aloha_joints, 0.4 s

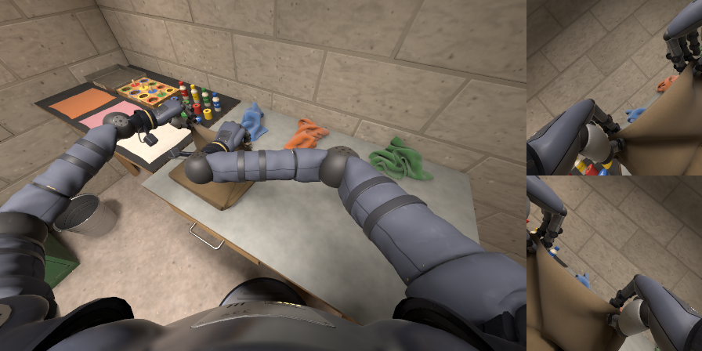R joints 72 -6 -90 88 -3 -112 92, 576 87 970, 58 -24 -78, 75 -21 62, 3, tips 13 34 124, 21 51 126, 7 53 127, -13 48 122, -28 49 109. L joints 47 53 -43 85 109 -31 -48, 673 255 970, 48 -38 -79, -57 55 -61, 3, tips 17 -32 123, 22 -49 125, 4 -50 124, -13 -47 122, -28 -88 110. Torso joints 661. Base. Head 0 53. Camera 125 0 1365, 61 0 -80, 0 -100 0
[0.822, 0.932, -0.748, 1.476, 1.897, -0.542, -0.841, 0.03, 0.017, -0.032, 0.123, 0.022, -0.049, 0.125, 0.004, -0.050, 0.124, -0.013, -0.047, 0.122, -0.028, -0.088, 0.110, 1.256, -0.107, -1.578, 1.528, -0.048, -1.957, 1.605, 0.03, 0.013, 0.034, 0.124, 0.021, 0.051, 0.126, 0.007, 0.053, 0.127, -0.013, 0.048, 0.122, -0.028, 0.049, 0.109, 0.661, 0.000, 0.000, 0.000, 0.000, 0.919]

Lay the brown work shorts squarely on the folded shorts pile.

[0.797, 0.963, -0.746, 1.501, 1.903, -0.541, -0.838, 0.00, 0.019, -0.062, 0.110, 0.019, -0.029, 0.115, 0.005, -0.044, 0.120, -0.012, -0.047, 0.122, -0.027, -0.088, 0.110, 1.269, -0.123, -1.609, 1.533, 0.002, -1.975, 1.652, 0.00, 0.020, 0.068, 0.108, 0.019, 0.029, 0.116, 0.005, 0.041, 0.120, -0.013, 0.047, 0.122, -0.028, 0.050, 0.109, 0.660, 0.000, 0.000, 0.000, -0.001, 0.919]
